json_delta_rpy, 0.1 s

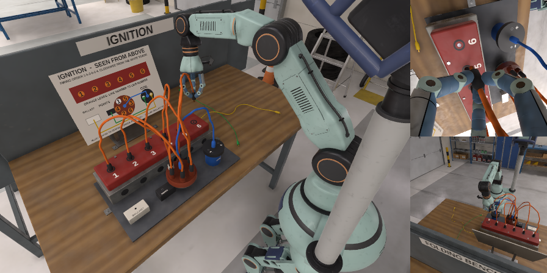R 535 -22 1106, -21 19 -96, -58 76 28, 12, tips 0 -16 146, 11 7 146, -11 7 146. Base. Camera 32 579 1621, 43 -58 -69, -80 -60 1

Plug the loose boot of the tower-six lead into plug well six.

{"arm": {"position": {"x": 2.7, "y": -1.8, "z": -22.5}, "rotation": {"roll": 1.5, "pitch": 0.3, "yaw": 0.5}, "grip": 0.00}}
